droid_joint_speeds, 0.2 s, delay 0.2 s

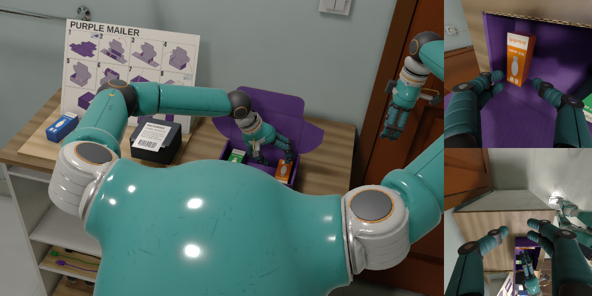R joints 106 68 -95 72 115 -80 -156, 560 -322 224, -1 12 -99, -100 2 1, 30, tips 0 -24 145, 12 23 147, -12 23 147. L joints 85 35 -79 82 81 -47 -22, 549 -54 72, 22 -47 -85, 1 88 -48, 47, tips 0 33 145, 12 -32 147, -12 -31 147. Torso joints 470. Base. Camera -521 -92 995, 75 13 -64, 21 -98 4

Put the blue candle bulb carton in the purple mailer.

[-0.02, -0.02, 0.00, -0.02, 0.00, 0.01, 0.00, 0.76, 0.000, 0.000, 0.000, 0.000, 0.000, 0.000, 0.000, 0.000, 0.000, 0.29, 0.28, -0.09, 0.30, 0.14, -0.36, 0.04, 0.62, 0.000, 0.000, 0.000, 0.000, 0.000, 0.000, 0.000, 0.000, 0.000, 0.004, 0.000, 0.000, 0.00]
